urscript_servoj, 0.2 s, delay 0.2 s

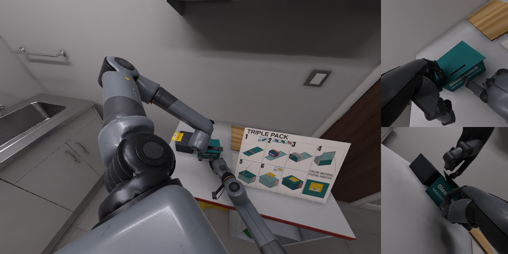R joints 36 0 -76 57 -73 0 103, 419 314 14, 27 45 -85, 20 84 51, 0, tips 36 77 95, 30 110 121, 6 40 65, -13 37 59. L joints 59 104 -92 129 -137 62 -66, 371 387 90, -5 -6 -100, -59 -81 8, 28, tips 17 -16 108, 27 -77 109, 6 -44 75, -13 -40 67. Torso joints 752. Base. Head 57 43. Camera 96 69 673, 40 61 -68, 84 -55 0
servoj([0.6369, -0.0066, -1.3185, 0.9882, -1.2807, -0.0027, 1.7900]) # right
rq_move(255) # right
set_thumb([0.036, 0.077, 0.095]) # right
set_index([0.030, 0.110, 0.121]) # right
set_middle([0.006, 0.040, 0.065]) # right
set_ring([-0.013, 0.037, 0.059]) # right
servoj([1.0266, 1.8150, -1.6092, 2.2543, -2.3900, 1.0903, -1.1447]) # left
rq_move(180) # left
set_thumb([0.017, -0.016, 0.108]) # left
set_index([0.027, -0.077, 0.109]) # left
set_middle([0.006, -0.044, 0.075]) # left
set_ring([-0.013, -0.040, 0.067]) # left
set_torso([0.752])
set_base([0.000, 0.000, 0.0000])
set_head([0.9904, 0.7455])

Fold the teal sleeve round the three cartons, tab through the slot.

servoj([0.6377, -0.0090, -1.3184, 0.9846, -1.2802, -0.0024, 1.7902]) # right
set_thumb([0.036, 0.078, 0.095]) # right
set_index([0.029, 0.111, 0.120]) # right
set_ring([-0.013, 0.037, 0.060]) # right
servoj([1.0191, 1.8022, -1.6122, 2.2441, -2.4001, 1.0867, -1.1358]) # left
rq_move(181) # left
set_base([0.000, 0.000, 0.0002])
